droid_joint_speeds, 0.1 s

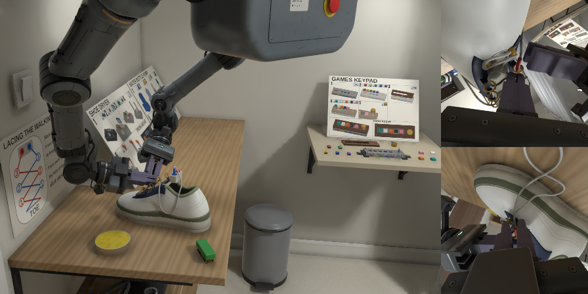R joints 56 -4 -117 21 -49 57 145, 427 11 94, -45 62 -65, -43 -78 -45, 13. L joints 50 14 -108 36 -35 70 -35, 388 34 113, -41 -87 -29, 59 -49 64, 2. Torso joints 645. Base. Camera -542 642 648, 68 -64 -36, -68 -73 3

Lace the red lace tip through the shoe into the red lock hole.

[0.03, 0.04, 0.03, 0.03, -0.06, 0.00, -0.05, 0.87, 0.00, -0.04, -0.06, -0.07, -0.02, 0.17, 0.08, 0.99, 0.000, 0.000, 0.000, 0.00]
